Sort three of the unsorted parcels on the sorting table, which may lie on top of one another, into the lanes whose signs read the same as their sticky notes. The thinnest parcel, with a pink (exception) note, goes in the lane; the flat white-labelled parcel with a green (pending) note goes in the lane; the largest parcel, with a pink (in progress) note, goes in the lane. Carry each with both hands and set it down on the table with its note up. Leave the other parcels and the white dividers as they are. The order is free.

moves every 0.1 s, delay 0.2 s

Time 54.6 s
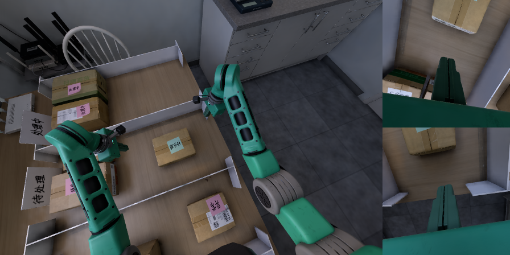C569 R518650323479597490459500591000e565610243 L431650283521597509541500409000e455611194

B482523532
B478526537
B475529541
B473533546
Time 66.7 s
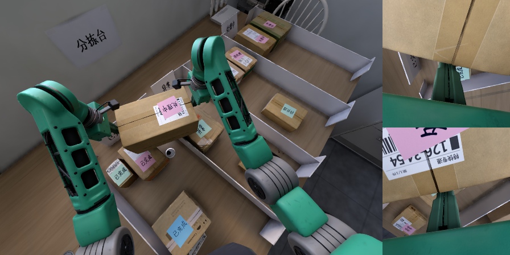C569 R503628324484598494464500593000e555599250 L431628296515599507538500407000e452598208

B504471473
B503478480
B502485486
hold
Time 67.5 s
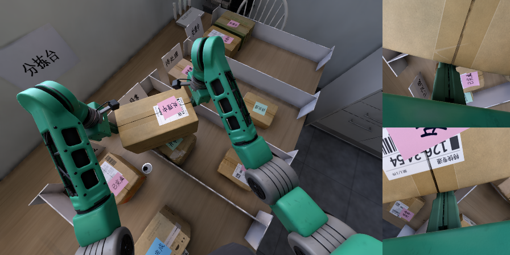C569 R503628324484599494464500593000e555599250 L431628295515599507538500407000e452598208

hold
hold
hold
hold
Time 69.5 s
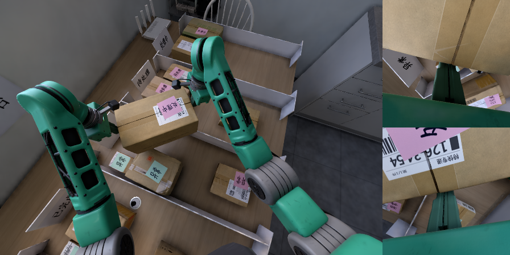C569 R503628324484599494464500593000e554599248 L430628295515599507538501407000e451598203

B560464433
B563463431
B564462430
B564461429
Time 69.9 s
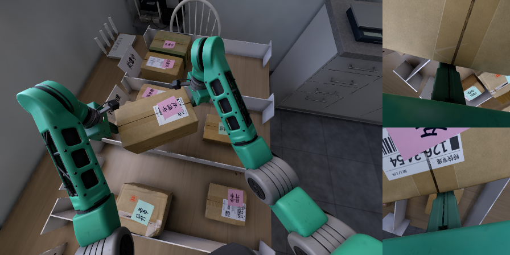C569 R503628324484599494464500593000e553599247 L431628295515599507538501407000e451598202

B563461429
B561463432
B559465434
B557466437
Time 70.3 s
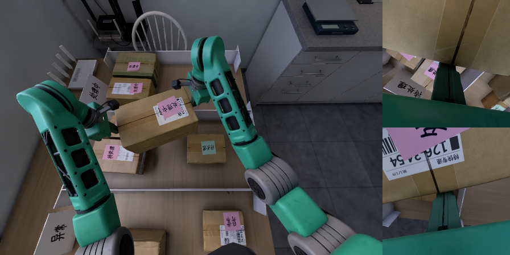C569 R503628324484599494464500593000e553599247 L431628296515599507538501407000e451598202

B553468441
B550471446
B545475451
B539478457
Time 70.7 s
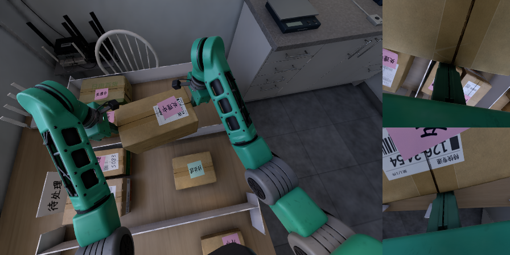C569 R503628324484599494464500593000e554599248 L431628296515599507538501407000e451598203

B533481463
B527485470
B522488477
B515492484
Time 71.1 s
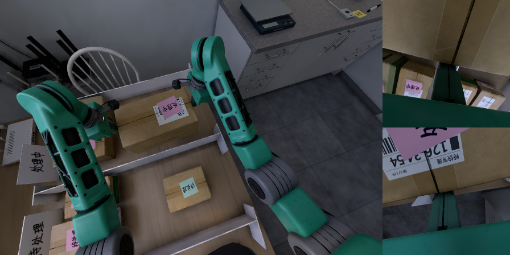C569 R503628324484599494464500593000e554599249 L431628296515599507538501407000e451598205

B507496492
hold
hold
hold
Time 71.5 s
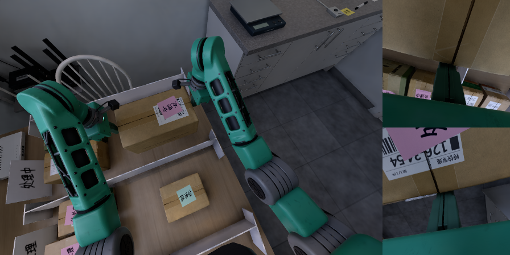C569 R503628324484599494464500593000e555599250 L431628296515599507538501407000e452598208

hold
hold
hold
hold
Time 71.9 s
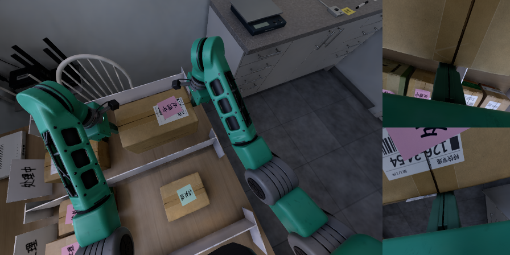C569 R503628324484599494464500593000e555599250 L431628295515599507538501407000e452598208

R485497501 L511497512
R481500511 L507501522
R476508523 L502509535
R472516532 L498517544
R472529531 L500529542
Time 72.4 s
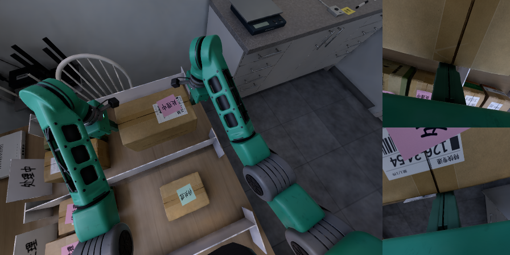C569 R501630328484599493464501593000e554599253 L429630299516599507538500407000e451598210

R475540524 L503540535502501496500
R479549511 L508549523
R483554500 L512555514
R485553495 L515554508
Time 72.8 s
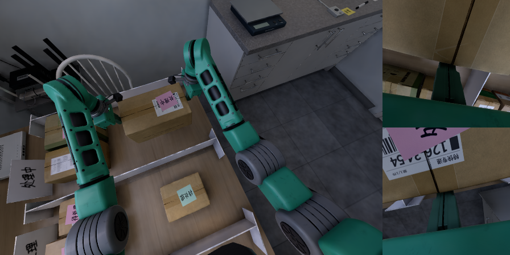C569 R496644341484599493464501593000e550599262 L424644312516599506537500407000e447597220

R485550494 L516551507
R485544494 L516544507
R485536495 L515536508
R484528495 L514528508
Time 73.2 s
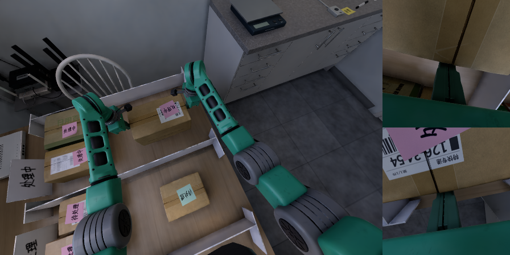C569 R496667341484599493464501593000e550604262 L424667313516599506537500407000e447602221

R485520495 L515522507
R485512495 L514513507
R485506496 L514507507
R485500496 L514502507
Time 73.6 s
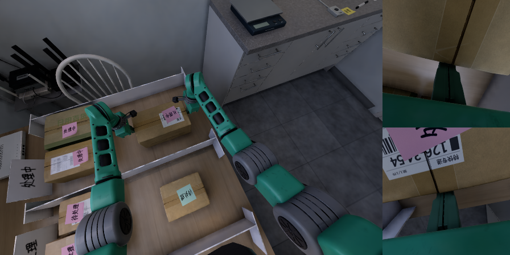C569 R496679341484599493464501593000e550607262 L424679313516599507537500407000e447603221

R486498495
hold
hold
R492497496 L509499503
R497496499 L503497501
